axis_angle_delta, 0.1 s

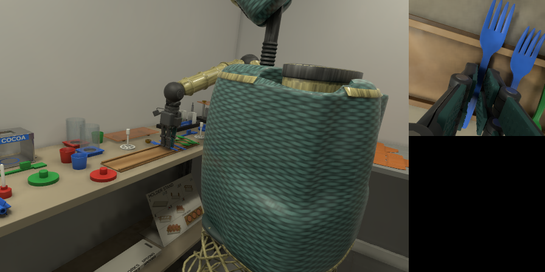R 514 21 33, 7 2 -100, 31 -95 0, 11. Base. Camera -468 664 404, 73 -63 -26, -63 -77 10

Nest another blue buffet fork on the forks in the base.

position: 0.0 0.0 0.0; rotation: 0.85 -0.42 0.31 0.1; gripper: 0.8
base: 0.0 0.0 0.0
